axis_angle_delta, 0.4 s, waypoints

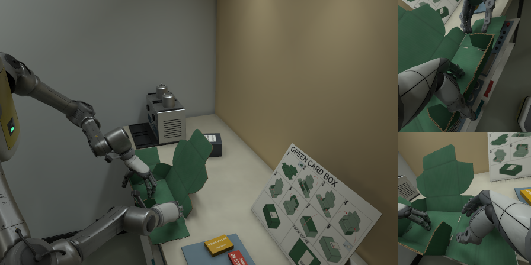R 561 -157 871, -3 78 -63, 100 4 0, 53, tips 13 15 134, 25 84 135, 7 84 135, -11 85 132. L 495 30 849, -17 12 -98, -84 50 21, 99, tips 9 6 134, 24 -110 135, 6 -108 134, -12 -110 132. Base. Camera 376 -1119 1651, 29 85 -43, 95 -32 -1

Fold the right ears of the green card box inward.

right position: 7.0 -4.8 -0.4; rotation: 0.93 -0.23 0.29 4.7; gripper: 5.2; thumb: 0.0 0.1 0.0; index: 0.0 0.0 0.0; ring: 0.0 0.0 0.0
left position: 0.1 0.2 -1.1; rotation: 0.42 0.90 -0.05 2.8; gripper: 10.4; thumb: 0.0 0.2 0.0; index: 0.1 0.1 0.0; middle: 0.1 -2.2 -0.2; ring: 0.0 0.0 0.0
base: 0.0 0.0 0.0
